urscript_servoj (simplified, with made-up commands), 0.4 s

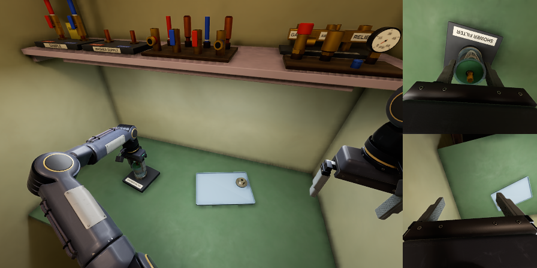R joints -37 4 -9 85 -17 100 27, 356 -164 416, 0 0 -100, 0 100 0, 110. L joints 69 48 54 70 -57 74 -8, 444 568 90, 0 0 -100, -9 100 0, 59. Torso joints 513. Base. Camera 51 37 741, 73 33 -60, 41 -91 0
right: servoj([-0.6531, 0.0740, -0.1587, 1.4883, -0.2999, 1.7443, 0.4675])
right: rq_move(0)
left: servoj([1.1978, 0.8311, 0.9475, 1.2240, -1.0030, 1.2999, -0.1439])
left: rq_move(119)
set_torso([0.513])
set_base([0.000, 0.000, 0.0000])

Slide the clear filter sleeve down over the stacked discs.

left: servoj([1.1953, 0.8328, 0.9464, 1.2205, -1.0023, 1.3024, -0.1448])
left: rq_move(84)
